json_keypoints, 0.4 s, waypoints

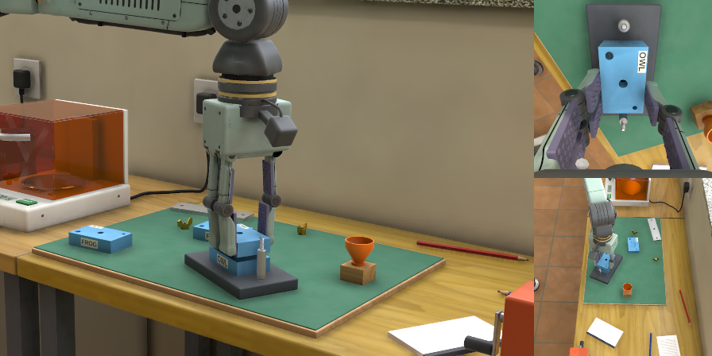R 672 -41 66, 0 0 -100, 98 -19 0, 41. Camera 52 -766 346, 65 72 -22, 75 -66 3
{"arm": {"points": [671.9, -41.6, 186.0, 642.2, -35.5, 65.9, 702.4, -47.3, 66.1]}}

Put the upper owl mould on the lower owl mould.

{"arm": {"points": [672.0, -41.7, 180.5, 646.0, -36.2, 60.5, 698.8, -46.6, 60.6]}}
